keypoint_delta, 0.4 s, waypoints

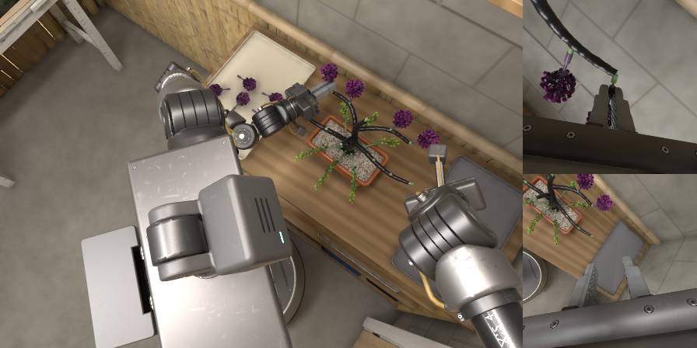R 310 690 166, 38 84 40, 86 -48 18, 36. L 161 953 542, 86 -6 51, -45 42 79, 7. Base. Camera 1983, -4 96 28, 100 4 0

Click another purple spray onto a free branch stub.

R500500500 L502510495504499495498505506 B500500500
